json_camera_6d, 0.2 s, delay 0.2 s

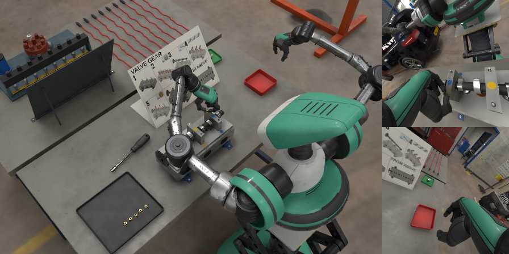R 385 -313 1679, 2 61 79, -43 -71 56, 22, tips 15 21 124, 16 72 125, 6 44 74, -10 40 66, -21 39 60. L 70 -66 1621, 2 60 80, -99 -11 11, 2, tips 18 -35 107, 19 -59 108, 6 -43 74, -10 -40 66, -22 -39 59. Base. Camera 1404, -2 -61 -80
{"right": {"position": [0.385, -0.313, 1.679], "rotation": [-0.902, 0.355, -0.245, -0.431, -0.710, 0.558], "gripper": 0.022, "thumb": [0.015, 0.021, 0.124], "index": [0.016, 0.072, 0.125], "middle": [0.006, 0.044, 0.074], "ring": [-0.010, 0.040, 0.066], "little": [-0.021, 0.039, 0.060]}, "left": {"position": [0.070, -0.066, 1.621], "rotation": [-0.152, 0.793, -0.590, -0.988, -0.109, 0.108], "gripper": 0.002, "thumb": [0.018, -0.035, 0.107], "index": [0.019, -0.059, 0.108], "middle": [0.006, -0.043, 0.074], "ring": [-0.010, -0.040, 0.066], "little": [-0.022, -0.039, 0.059]}, "base": [0.000, 0.000, 0.000]}

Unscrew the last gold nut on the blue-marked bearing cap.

{"right": {"position": [0.385, -0.313, 1.679], "rotation": [-0.902, 0.355, -0.246, -0.431, -0.709, 0.558], "gripper": 0.022, "thumb": [0.015, 0.021, 0.124], "index": [0.016, 0.073, 0.125], "middle": [0.006, 0.044, 0.074], "ring": [-0.010, 0.040, 0.066], "little": [-0.021, 0.039, 0.060]}, "left": {"position": [0.072, -0.064, 1.620], "rotation": [-0.622, 0.629, -0.467, -0.783, -0.486, 0.388], "gripper": 0.000, "thumb": [0.018, -0.038, 0.104], "index": [0.019, -0.054, 0.105], "middle": [0.006, -0.043, 0.072], "ring": [-0.010, -0.040, 0.064], "little": [-0.021, -0.039, 0.057]}, "base": [0.000, 0.000, 0.000]}
